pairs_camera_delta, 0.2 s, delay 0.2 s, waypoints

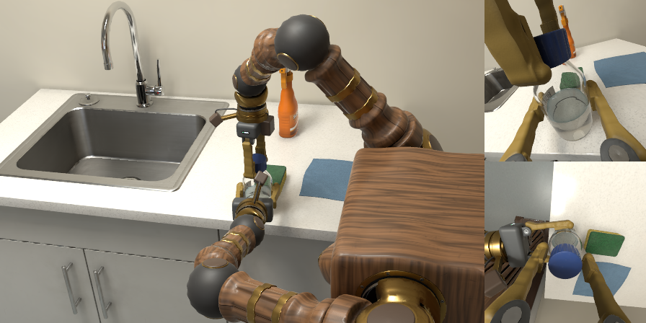R 30 5 1530, 7 85 51, 36 -50 79, 57. L 37 67 1568, 13 -37 92, 99 1 -14, 68. Camera 927, -6 -85 -52

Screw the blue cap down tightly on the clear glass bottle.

R: position x=+1 y=-1 z=+1 rotation rx=-2.1 ry=-28.2 rz=-17.3 | L: position x=+0 y=+0 z=+0 rotation rx=-0.1 ry=+0.0 rz=-0.1 grip=-10
